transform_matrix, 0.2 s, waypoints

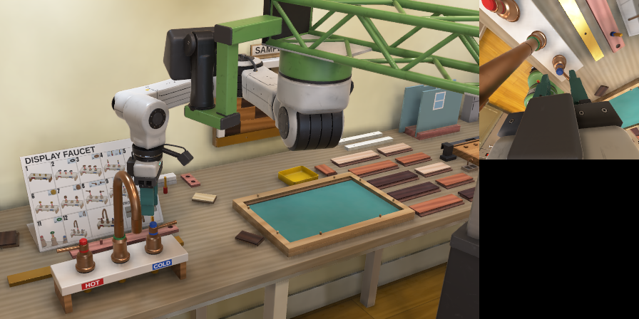R 648 159 989, 1 0 -100, 64 -77 0, 39. Base. Camera -320 948 1670, 60 -68 -41, -74 -67 3
matrix: 0.765 0.644 0.009 0.648 0.644 -0.765 0.002 0.159 0.008 0.004 -1.000 0.989; gripper: 0.039
base: 0.000 0.000 0.000

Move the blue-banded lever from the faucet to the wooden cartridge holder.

matrix: 0.771 0.636 0.007 0.648 0.636 -0.771 -0.001 0.158 0.005 0.005 -1.000 0.975; gripper: 0.033
